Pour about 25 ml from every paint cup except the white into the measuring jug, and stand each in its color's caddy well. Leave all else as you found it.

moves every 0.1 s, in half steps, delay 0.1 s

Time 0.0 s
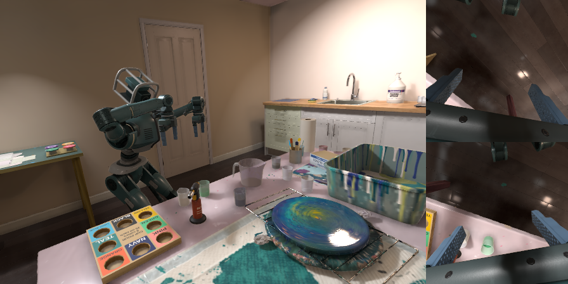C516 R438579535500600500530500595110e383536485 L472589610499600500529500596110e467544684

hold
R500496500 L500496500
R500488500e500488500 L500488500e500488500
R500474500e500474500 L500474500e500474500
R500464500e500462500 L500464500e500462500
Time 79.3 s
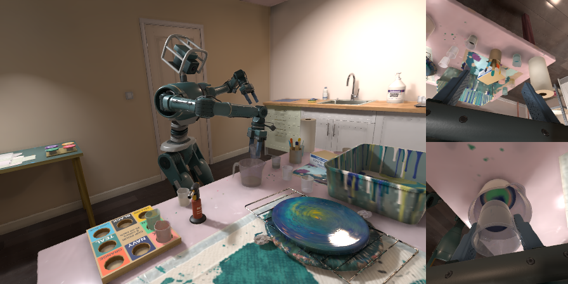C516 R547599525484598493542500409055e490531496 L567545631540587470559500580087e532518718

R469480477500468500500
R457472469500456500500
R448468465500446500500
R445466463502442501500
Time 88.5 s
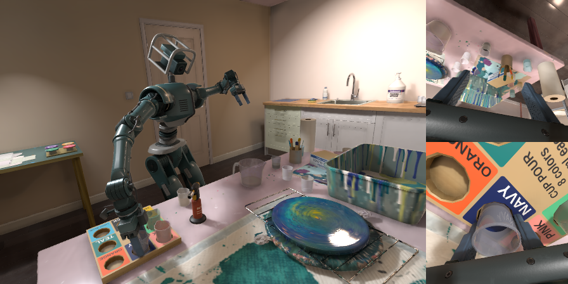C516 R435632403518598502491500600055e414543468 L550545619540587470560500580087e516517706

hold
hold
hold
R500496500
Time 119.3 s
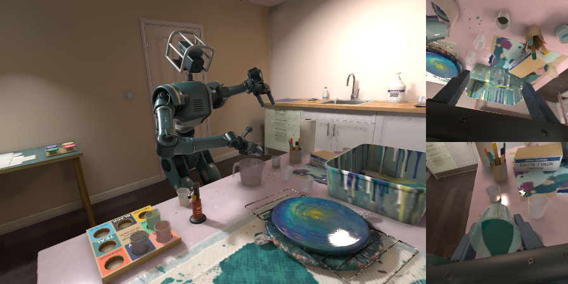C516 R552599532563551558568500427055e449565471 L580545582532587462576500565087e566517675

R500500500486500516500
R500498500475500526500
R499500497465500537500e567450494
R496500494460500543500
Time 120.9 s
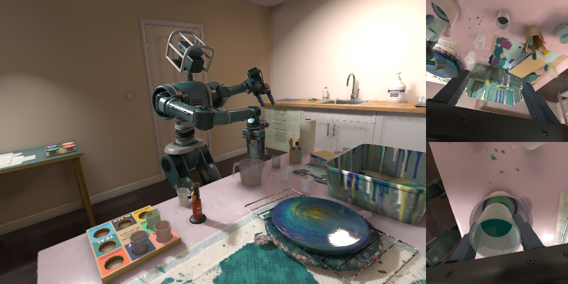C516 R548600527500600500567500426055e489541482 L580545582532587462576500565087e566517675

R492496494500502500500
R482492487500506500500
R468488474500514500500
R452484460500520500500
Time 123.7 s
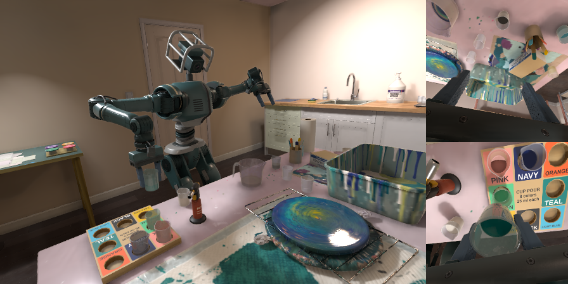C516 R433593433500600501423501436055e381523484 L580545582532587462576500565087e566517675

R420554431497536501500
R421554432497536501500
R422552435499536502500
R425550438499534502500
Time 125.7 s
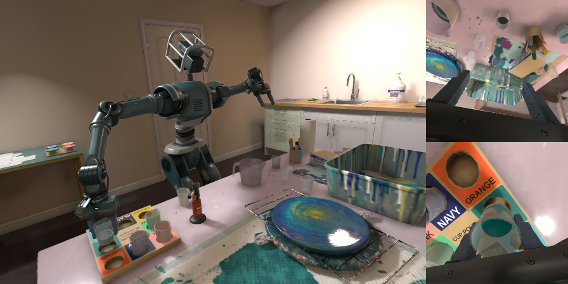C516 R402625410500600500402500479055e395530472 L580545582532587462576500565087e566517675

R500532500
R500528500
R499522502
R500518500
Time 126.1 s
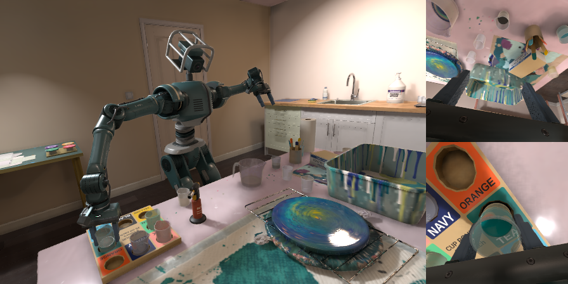C516 R402631410500600499402500479055e398532471 L580545582532587462576500565087e566517675

R500512500
R502508501
hold
hold
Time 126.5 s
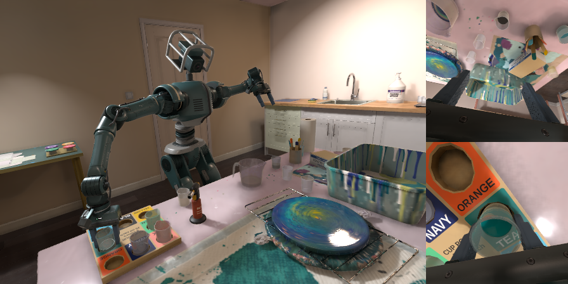C516 R402632410500600499402500479055e399533470 L580545583532587462576500565087e566517675

R500502500500500500500
hold
hold
hold
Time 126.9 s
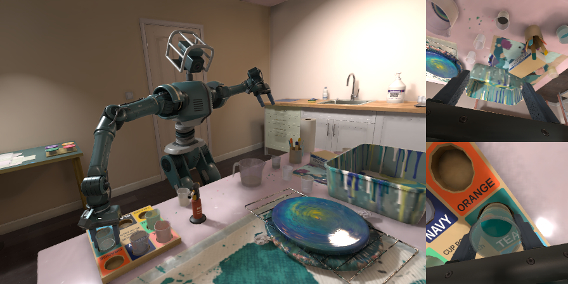C516 R402632410500600499402500479055e399533470 L580545582532587462576500565087e566517675

R500500500
hold
hold
hold
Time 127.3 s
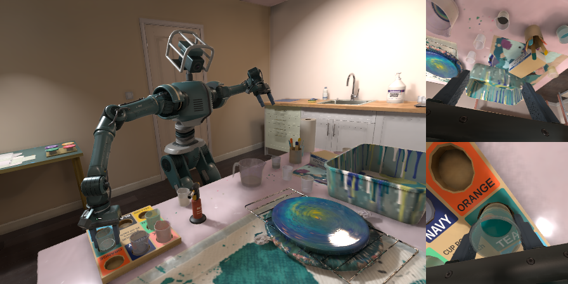C516 R402632410500600499402500479055e399533470 L580545582532587462576500565087e566517675

R500500500500500500515
hold
hold
hold
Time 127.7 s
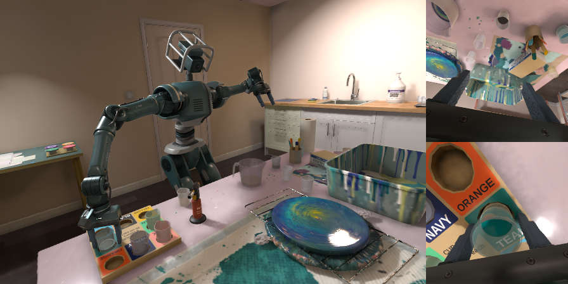C516 R402632410500600499402500479070e399533470 L580545582532587462576500565087e566517675

hold
R502496501
R502486501503500499500
R502468501
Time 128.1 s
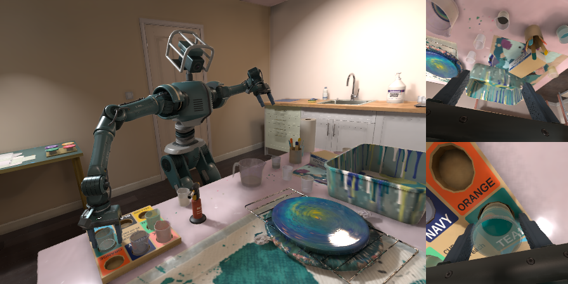C516 R402631410500600500402500479070e398532470 L580545582532587462576500565087e566517675

R500448500500498500500
R502430501500496500500
R508420506502492501500
R522424515504480502500
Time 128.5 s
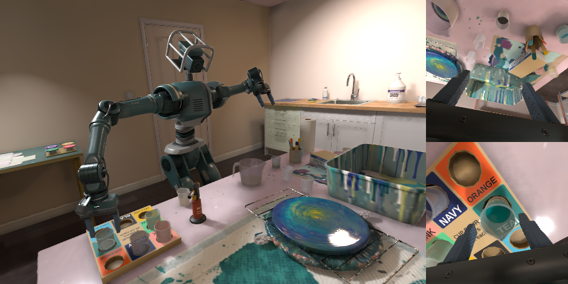C516 R403617410500600500403500476070e391527475 L580545582532587462576500565087e566517675

R535432523504466502503
R553444534507450503500
R566456542508436506500
R577466547508426506500
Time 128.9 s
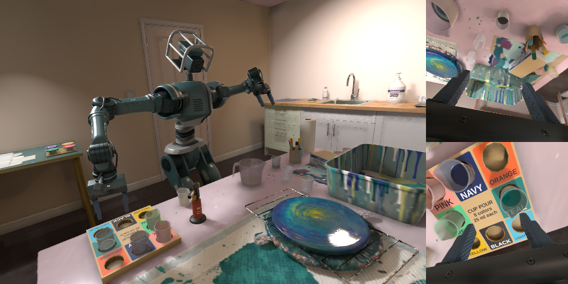C516 R413605417496600504417499444073e386524479 L580545582532587462576500565087e566517675

R582470552510422507500
R581472553509420509500
R582472552507418510503
R582472552504420511500
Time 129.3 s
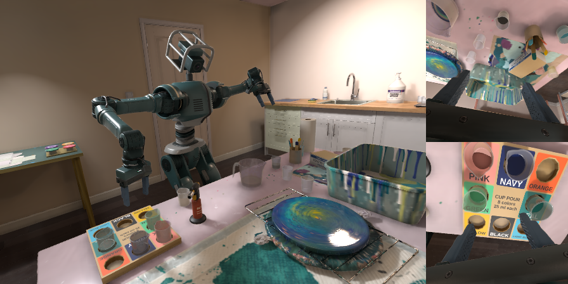C516 R431598428486599504464499407076e388524477 L580545582532587462576500565087e566517675

R583472550503420512500
R583472548501420512500
R584470546499420511500
R584470546498420510500
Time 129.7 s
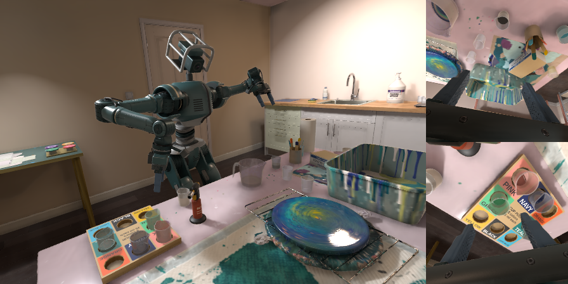C516 R449592438478597493524499403076e394526473 L580545582532587462576500565087e566517675

R584472546497420512504
R584472546495420511500
R587470545492420507500e552508474
R589470546490420507500e554504475
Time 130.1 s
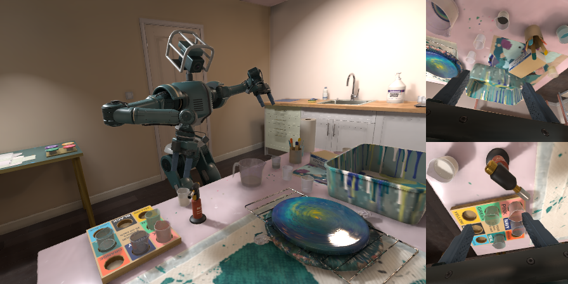C516 R468585448480595476575499434080e404529467 L580545582532587462576500565087e566517675

R590472544490420507500e558504476
R591472545491420505500
R592470548490420502503
R592470548489420499500
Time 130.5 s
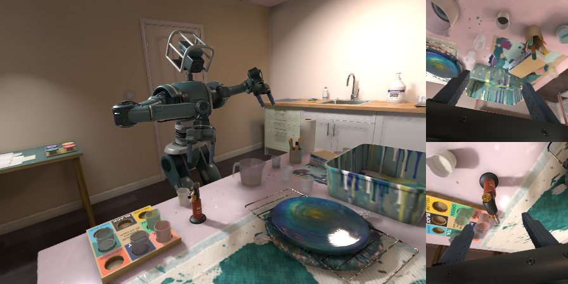C516 R488579458496592461599500488083e417530462 L580545582532587462576500565087e566517675

R593472550489420499500
R592472550490422498500
R586472547489426495500
R573476541491438496500
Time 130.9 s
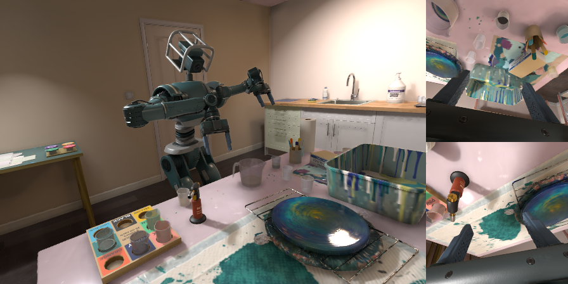C516 R507573469521588458589500545083e428530461 L580545582532587462576500565087e566517675

R557482533493452497503
R538488522496468498500
R521494512498482499500
R509498504
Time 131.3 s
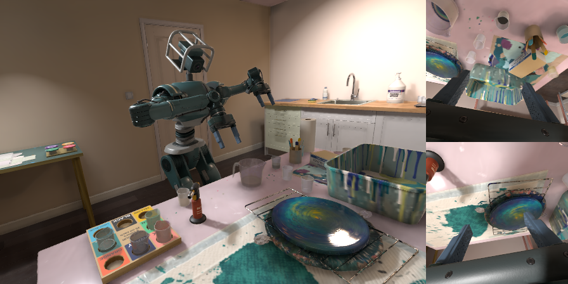C516 R516570474533586462575501567086e432530460 L580545582532587462576500565087e566517675

R502500501500498500500
R500500500
hold
hold
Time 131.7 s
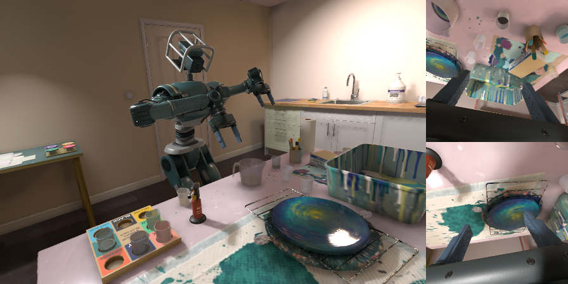C516 R517570474533586462574501567086e433530460 L580545582532587462576500565087e566517675

hold
B500500501
B500502507
B499506518
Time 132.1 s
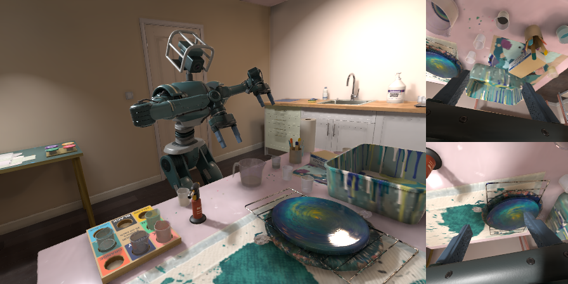C516 R518570474534586462574501568086e434530460 L580545583533587462576500565087e566517676

B498510532
B498513544
B497516554
B496518562
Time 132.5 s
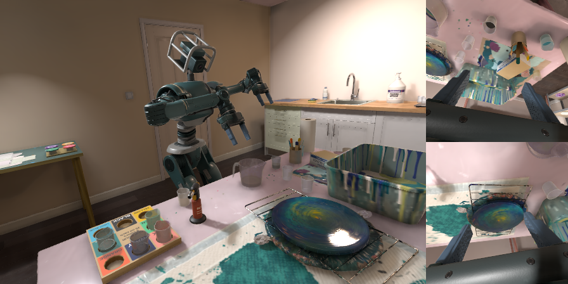C516 R534570487538586467565501576086e452530463 L582545603537587467567500574087e557517693

B496520569
B495522574
B495523576
B495523577
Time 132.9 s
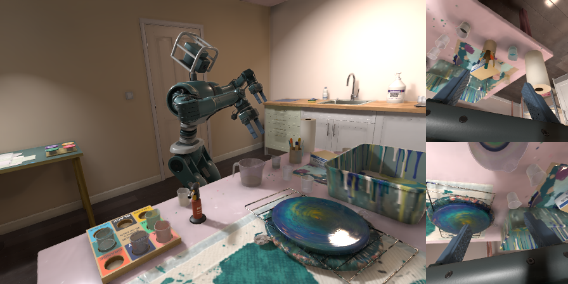C516 R558570515544586476547501588086e483530473 L580545638543587475550500587087e536517721

B495522576
B495521573
B496519566
R498500499501500498500 B497517559
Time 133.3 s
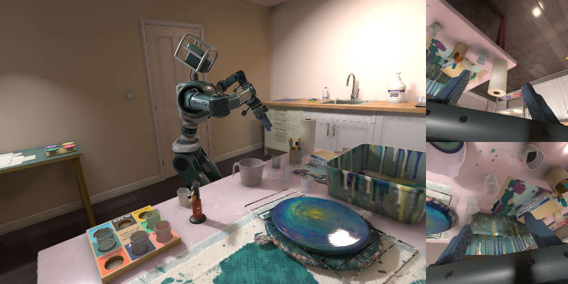C516 R575570547548586486526501596086e512530490 L571545672548587485530500595087e509517743

B497514549
B498511539
R501500498 B499508527
B499505514
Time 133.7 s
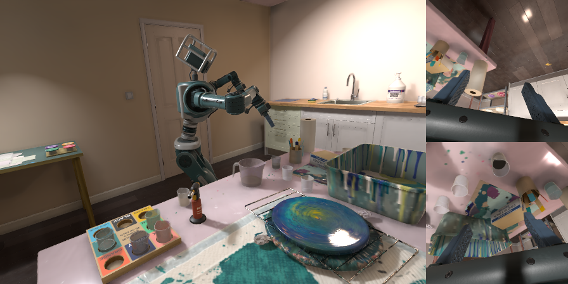C516 R582570566550586492515501599086e526530502 L562545690549587491518500598087e492517753

B502502507
B511500511
B523501523
B535503536
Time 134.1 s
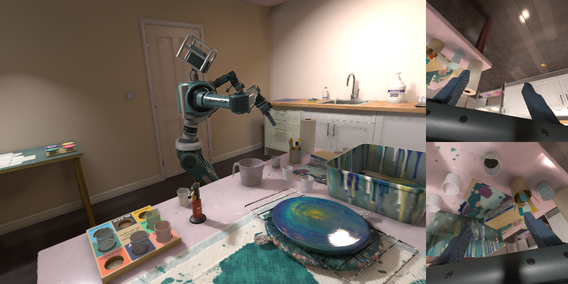C516 R588570571551586494510500599086e535530505 L563544694550587493514500599087e491517755

B545504548
B553505557
B559506564
B563507568
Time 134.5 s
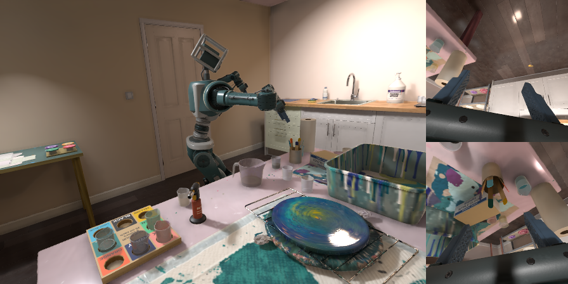C516 R616570597551586503494500600086e574530523 L571544714550587502497500600087e491517762

B565507570
B565507570
B563507568
B558507563
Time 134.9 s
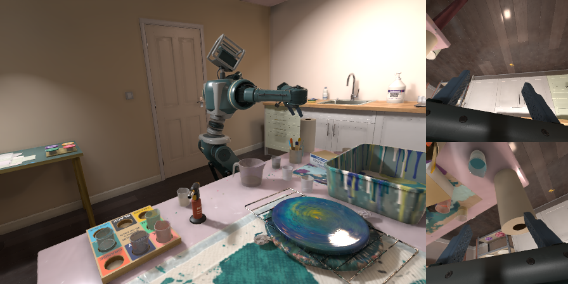C516 R646570636549586513473501596086e620530555 L577545741548587512477500597087e488517771

B551505555
B542504546
B532503535
B522502523
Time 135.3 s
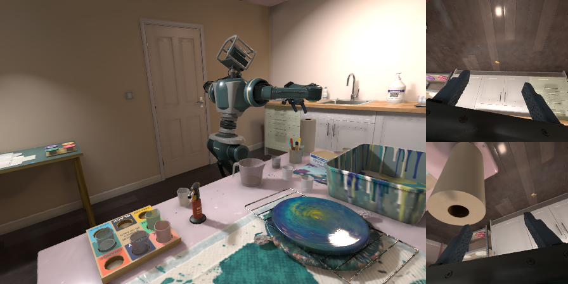C516 R660570666547586520460501592086e646530582 L578545761546587518463500593087e485517777

B510500511
hold
hold
hold
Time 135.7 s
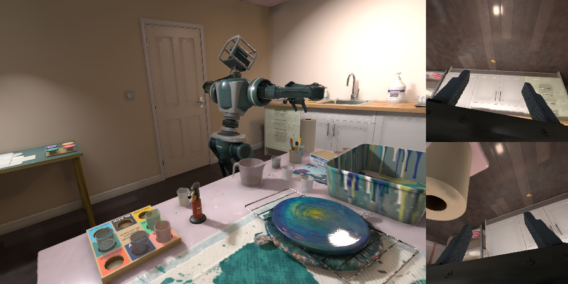C516 R661570670547586521458501591086e649530585 L577544762546587519461500592087e484517777

hold
hold
hold
R503500493500506500500
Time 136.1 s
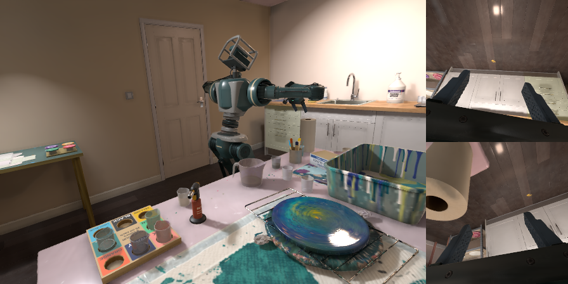C516 R662570670546586521458501591086e649530585 L577545763546587519461500592087e484517777

R512502484500512500500
R522506468499526502500
R532510451500538504500
R543512432500552504500
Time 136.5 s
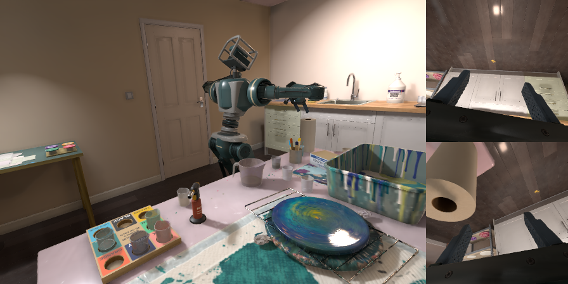C516 R666571663548587512475500597086e648530583 L577545763546587519461500592087e484517777

R552514418500564504500
R558516410499572506500
R558518406501576507500
R558518404502578505500
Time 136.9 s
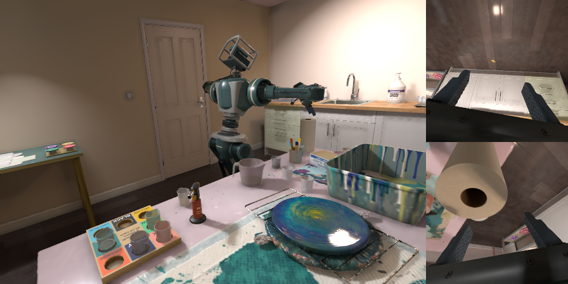C516 R678575644544589488527500596086e645531576 L577545763546587519461500592087e484517777

R556516405502576505500
R555516406502576505500
R554518408505576504500
R556516409505576503500
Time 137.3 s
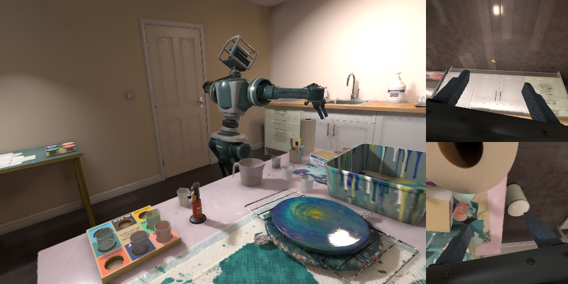C516 R689578624528591469575500566086e643531573 L577545763546587519461500592087e484517777

R553516410505576503500
R553518410504576502500
R553518415504574502500
R550526422504568500500e510500516
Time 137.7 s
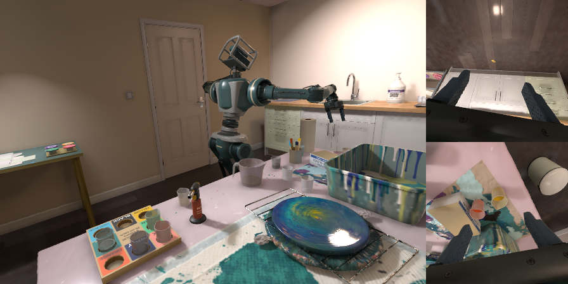C516 R701582604506593463599500515086e644532573 L577545763546587519461500592087e484517777

R543538432504560500500
R535554448504546500500
R525574465503534499500
R516588481501520498500
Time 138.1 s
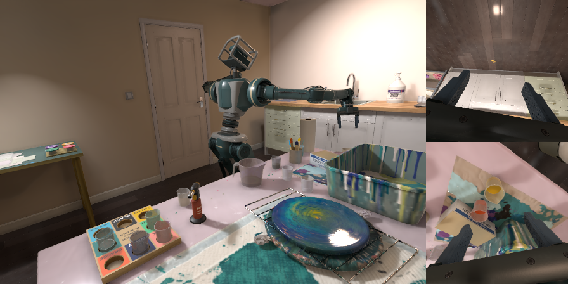C516 R708593592492594466597501478086e646535578 L577545763546587519461500592087e484517777

R507596490
R501586498
R500570500
R500546500
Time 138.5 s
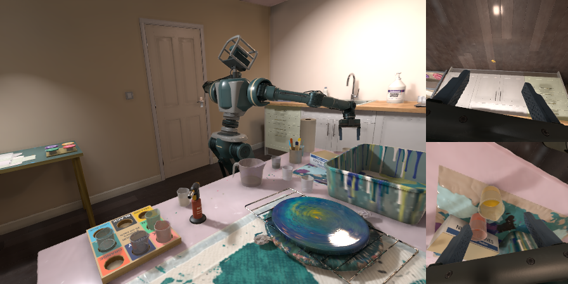C516 R709612591491594467597500475086e647541582 L577545763546587519461500592087e484517777

R500528500500500500500
hold
hold
hold
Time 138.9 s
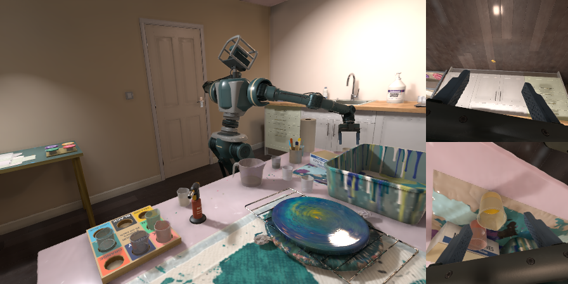C516 R709615591491594467597500475086e647543583 L577545763546587519461500592087e484517777

R500500500
R500500500500500500497
R495504497500498500500
R489510495500496500495
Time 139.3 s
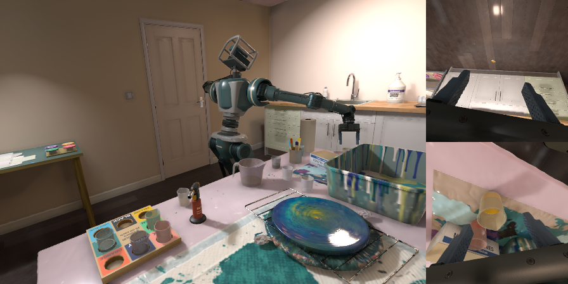C516 R709615591491594467597500475083e647543583 L577545763546587519461500592087e484517777

R485520491501494498500
R484532488501494498496
R486544482500496500500
R491550482502498501497
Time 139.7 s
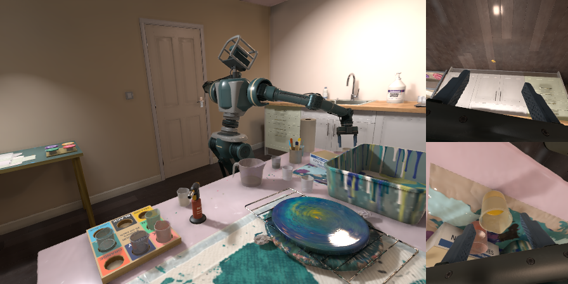C516 R706622588493594466598499479074e645544579 L577545763546587519461500592087e484517777

R494550484
R496544485500500500492
R497530488
R499520493
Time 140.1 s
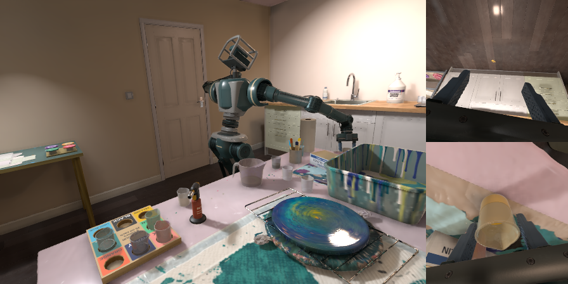C516 R705631585493594467598500479063e644548581 L577545763546587519461500592087e484517777

hold
hold
hold
R500500500500500500493
